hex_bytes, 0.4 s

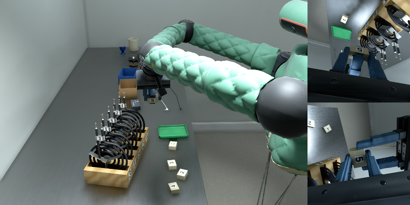R -15 505 1148, 7 50 -86, 5 -87 -49, 29. L -14 496 1135, -4 87 50, -100 0 -9, 40. Camera 795, -1 42 91, 100 2 0

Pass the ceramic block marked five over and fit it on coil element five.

8018008077FE7FE803866800800800800800800FFF
